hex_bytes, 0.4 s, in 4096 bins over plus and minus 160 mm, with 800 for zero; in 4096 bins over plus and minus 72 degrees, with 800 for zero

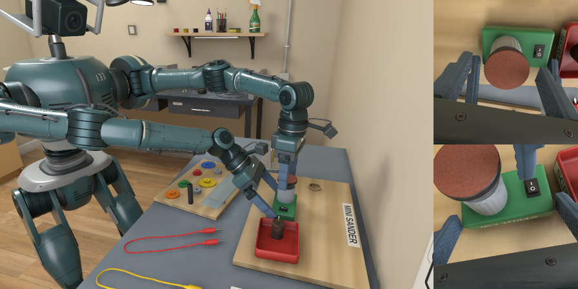R 147 428 630, 68 70 -22, -31 -1 -95, 110. L 177 364 637, 0 100 -1, -47 -1 -88, 75. Base. Camera 469, 0 39 92, 100 1 0

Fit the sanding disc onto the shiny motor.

8318124C480080080000072E7E345C800800800514800800800
